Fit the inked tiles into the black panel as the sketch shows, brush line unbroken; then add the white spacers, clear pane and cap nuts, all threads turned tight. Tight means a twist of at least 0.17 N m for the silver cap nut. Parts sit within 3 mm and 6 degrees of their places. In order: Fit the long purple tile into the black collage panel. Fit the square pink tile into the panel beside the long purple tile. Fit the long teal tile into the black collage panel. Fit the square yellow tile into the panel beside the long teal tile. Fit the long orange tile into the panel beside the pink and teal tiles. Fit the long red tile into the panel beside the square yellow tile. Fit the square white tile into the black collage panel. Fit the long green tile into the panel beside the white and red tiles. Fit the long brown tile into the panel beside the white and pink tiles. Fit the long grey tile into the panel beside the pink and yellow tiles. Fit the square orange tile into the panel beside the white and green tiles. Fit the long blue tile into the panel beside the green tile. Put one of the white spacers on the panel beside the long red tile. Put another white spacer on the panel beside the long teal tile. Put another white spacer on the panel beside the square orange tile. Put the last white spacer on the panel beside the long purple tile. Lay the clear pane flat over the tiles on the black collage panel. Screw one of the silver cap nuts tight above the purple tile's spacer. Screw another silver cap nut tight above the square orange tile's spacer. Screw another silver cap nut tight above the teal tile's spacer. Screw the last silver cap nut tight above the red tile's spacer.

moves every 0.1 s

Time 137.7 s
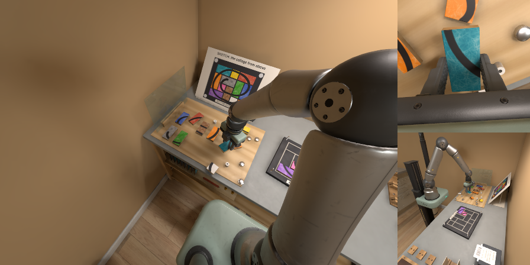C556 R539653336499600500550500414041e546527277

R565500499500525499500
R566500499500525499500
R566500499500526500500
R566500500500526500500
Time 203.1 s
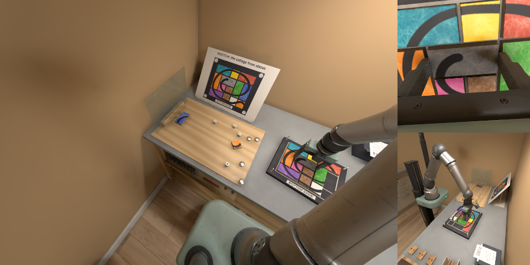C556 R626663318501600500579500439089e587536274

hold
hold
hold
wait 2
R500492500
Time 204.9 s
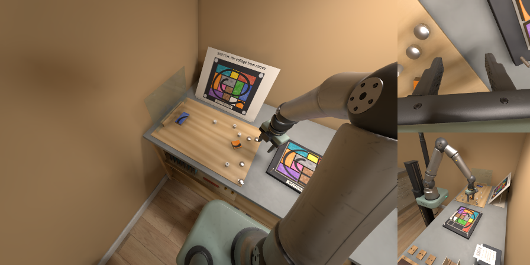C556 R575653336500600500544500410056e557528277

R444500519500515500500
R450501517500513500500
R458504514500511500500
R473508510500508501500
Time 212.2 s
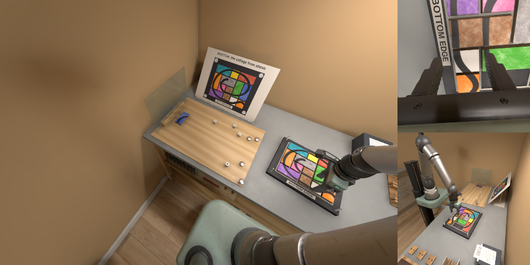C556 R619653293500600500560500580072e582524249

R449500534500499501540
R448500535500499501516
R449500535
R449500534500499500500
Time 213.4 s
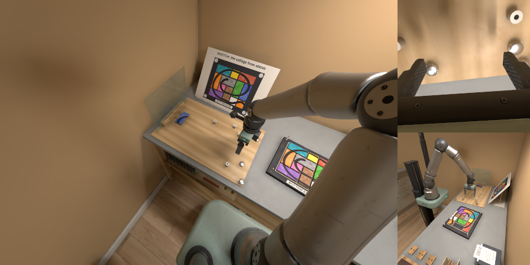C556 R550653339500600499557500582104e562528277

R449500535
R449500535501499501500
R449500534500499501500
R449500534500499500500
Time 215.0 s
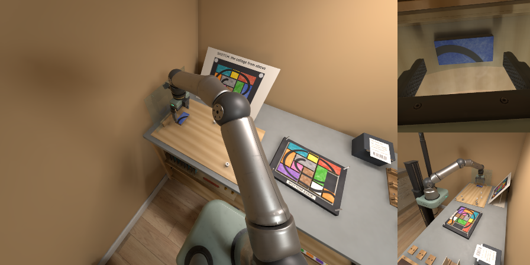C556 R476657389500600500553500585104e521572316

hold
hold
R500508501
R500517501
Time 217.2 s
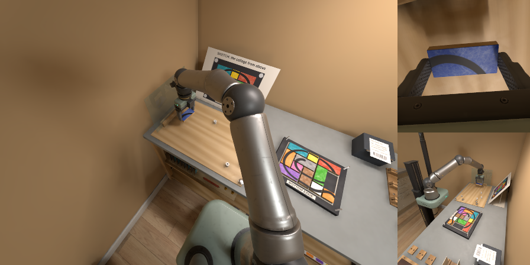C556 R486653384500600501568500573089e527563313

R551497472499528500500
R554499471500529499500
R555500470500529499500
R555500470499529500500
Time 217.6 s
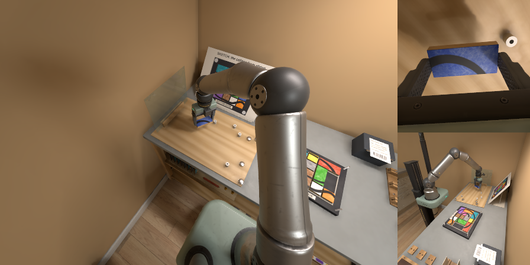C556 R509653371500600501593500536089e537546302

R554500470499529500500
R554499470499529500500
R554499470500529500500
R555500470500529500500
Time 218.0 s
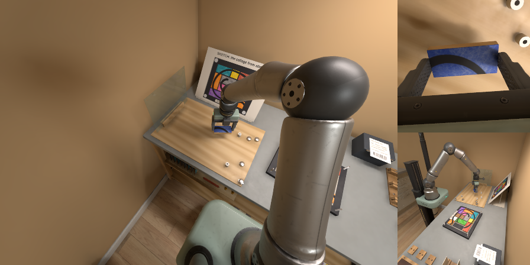C556 R534653358500600501600500491089e545536291

R555500470499529500500
R555500470499529500500
R555500470500529499500
R554500470500529499500
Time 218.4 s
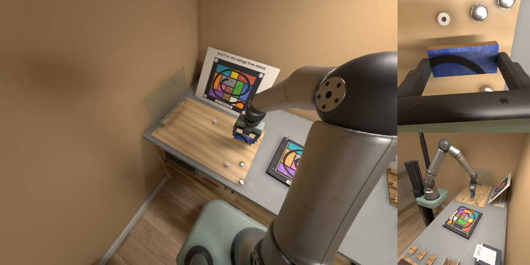C556 R558653344500600501586500449089e552530282

R554500470500530500500
R554500470499529500500
R554500470499529500500
R555500471500529500500
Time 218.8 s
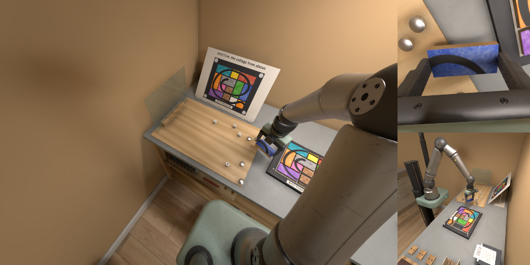C556 R582653331500600500554500416089e558527276

R555500470500529500500
R555500470500529499500
R554500470500529499500
R554500470500529500500
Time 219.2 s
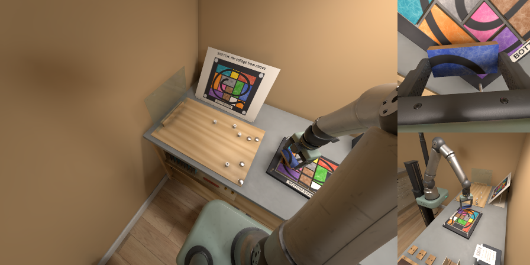C556 R607653317500600500511500401089e565527272

R555500470500529500500
R555500470499530500500
R554499470500529499500
R553500471500528499500
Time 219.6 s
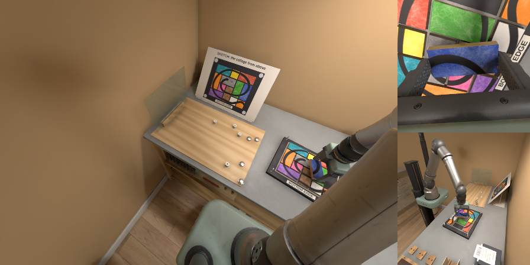C556 R631653304500600500467500406089e574529272

R549501474500527500500
R541503478500523500500
R526507485500515499500
R512511493500508499500
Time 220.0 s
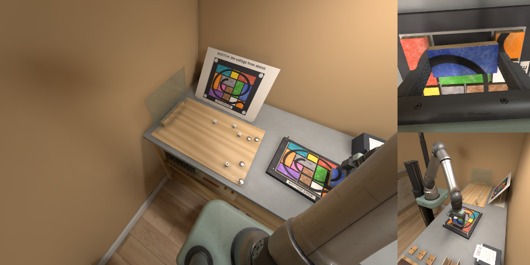C556 R646655295500600500440500420089e583534274

R505508498
R502503499
hold
hold
hold
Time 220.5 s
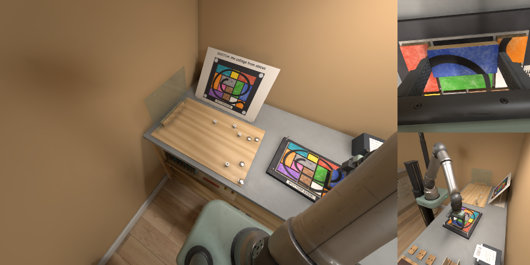C556 R647657295501600500439500420089e585535275

R499506500
R499512500
R500512501
R500509501e507504500
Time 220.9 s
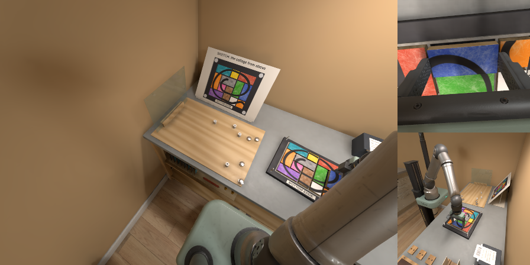C556 R647660295501600500439500420089e586537276

R499507500
R500504499
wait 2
R500500500
hold
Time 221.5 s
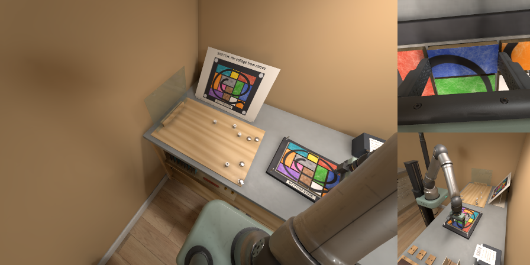C556 R647663295501600500439500420089e588537276

R500500500500500500510
hold
hold
hold
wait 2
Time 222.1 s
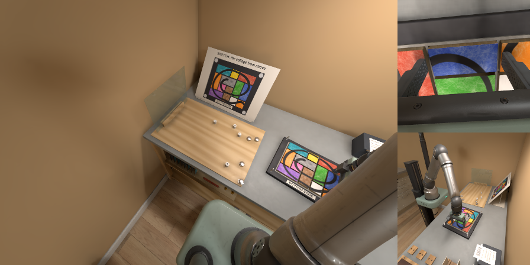C556 R647663295501600500439500420099e588537276

R500492500
R499483501
R493476505
R486474510500501500500
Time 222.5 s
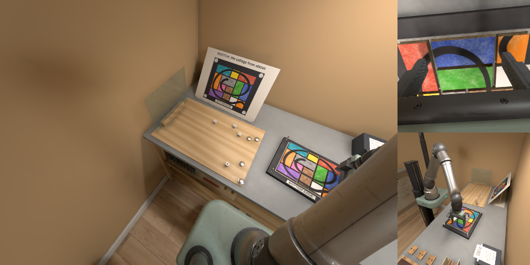C556 R645656296501600500439501420099e584534274

R472482519
R460493527499501501460
R453499533499501501460
R451500535500501500460
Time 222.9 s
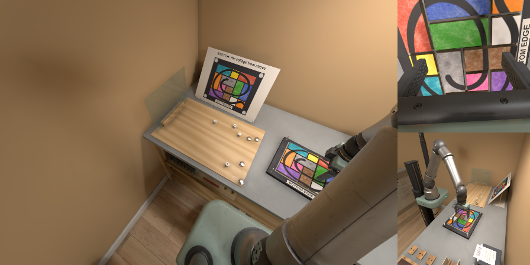C556 R629651307500600500438500421099e573530275

R449500535500501500500
R449500536500501500460
R449500536500501500466
R449500536501501501500
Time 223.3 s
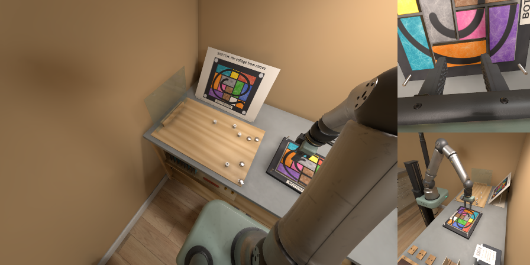C556 R607651323501600499437500422032e561529278

R449500536501501501500
R449500536500501500500
R449500536500501500500
R450501536500501500500
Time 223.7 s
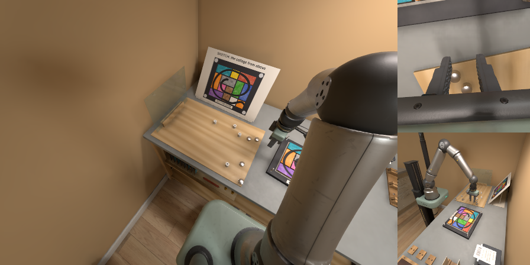C556 R584651339500600500436500424032e551530283

R450500535500501500500
R450501535500501501500
R454506532
R462511526500501500500
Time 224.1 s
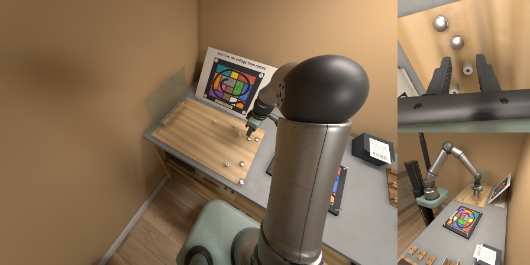C556 R562652355500600499434499425032e541535290

R476515517501501500500
R488516509
R496511503
hold
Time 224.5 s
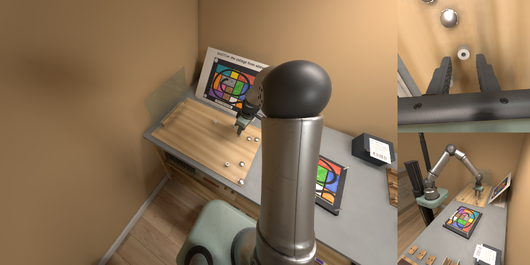C556 R555658360500600500434500425032e537539295

R500500500500500500500
hold
R500501500
R501508500
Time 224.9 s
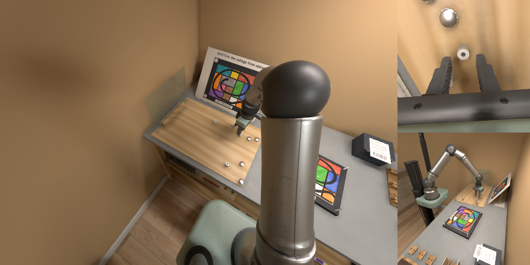C556 R555658360500600500434500425032e537539295

R501515500
R501517500
R500515500
R500510500
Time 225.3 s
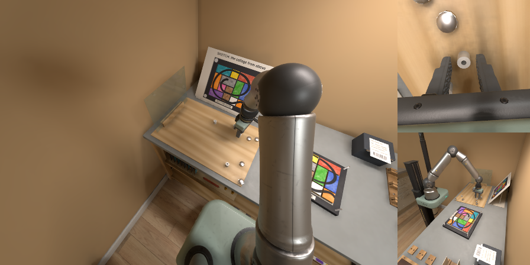C556 R556665360500600500434500425032e538542298

R500506500
hold
hold
R500500500500500500468
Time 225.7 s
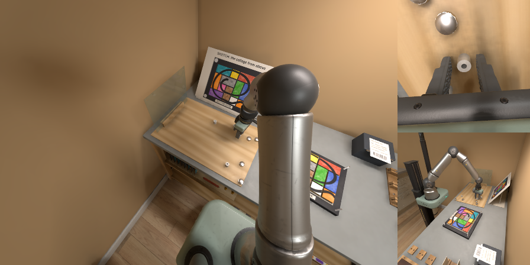C556 R556667360500600500434500425032e538543299

hold
hold
hold
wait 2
R500491500
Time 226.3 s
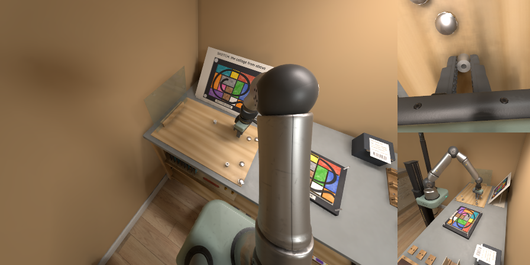C556 R556667360500600500434500425017e538543299

R501482500
R507471497
R516466493
R531473486
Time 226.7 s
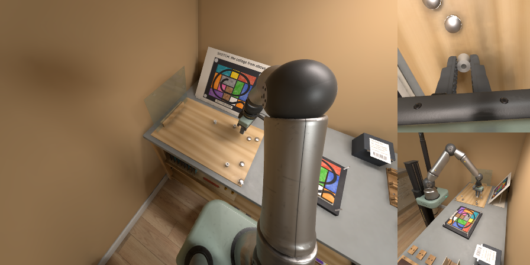C556 R559655358500600500434500425017e539537293

R545486481500499500500
R554495478
R556499477500499500500
R557500477
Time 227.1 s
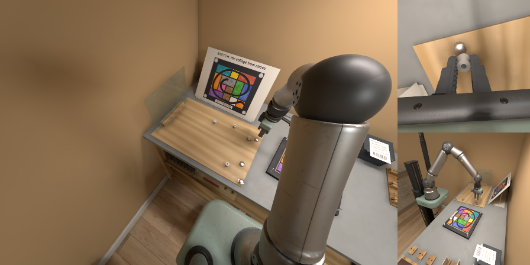C556 R581651349500600500435500424017e549534288

R558500476499499500500
R557500475
R557500476
R557500476500499499500
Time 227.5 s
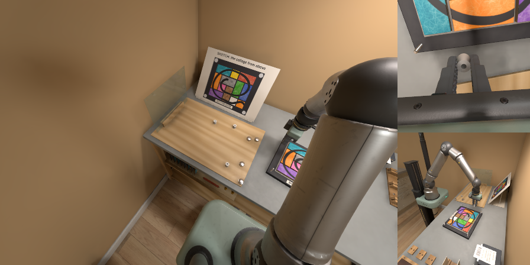C556 R607651338500600500435499424017e561534286

R558500476
R558500476500499500500
R557500476
R557500476
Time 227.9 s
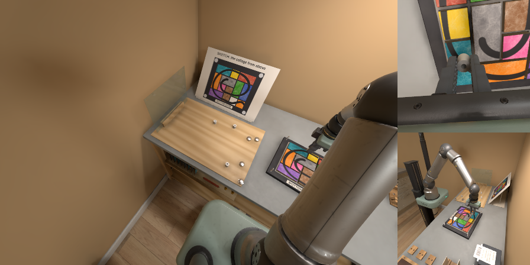C556 R632651327500600500437499423017e575537285

R557500476
R558500476500499499500
R557500476
R551500478500499500500
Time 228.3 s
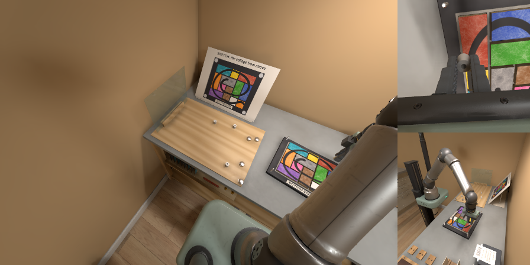C556 R658651316500600499437500422017e589543283

R542501482
R527505489
R514509495
R505506499
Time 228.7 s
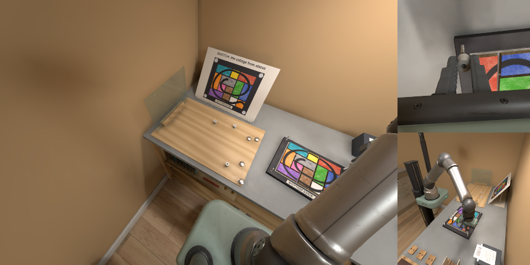C556 R671653311500600499438499422017e598549282

hold
hold
R500500500500499500500
hold
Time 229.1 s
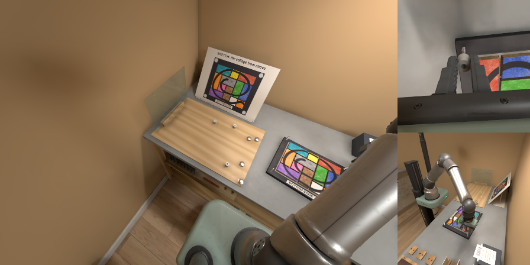C556 R671654311500600499438500421017e599549282

hold
R499503500
R499507500
R500510500
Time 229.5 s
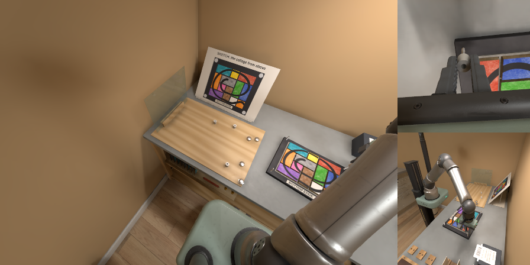C556 R671655311500600499439500421017e599550283

R500512500
R500515500
R500517500
R500514500
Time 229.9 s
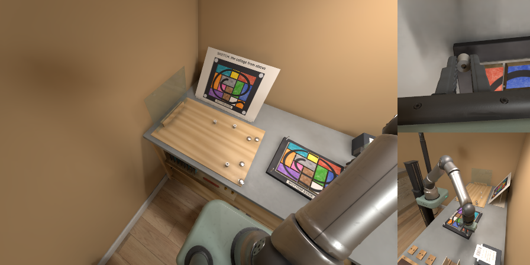C556 R671662311500600499439499421017e601553284

R500509500
R500505500
hold
hold
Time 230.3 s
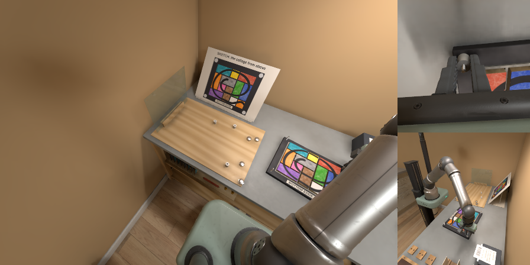C556 R671664311500600499439500421017e602554284

R500500500500500500510
R500500500500500500508
hold
hold
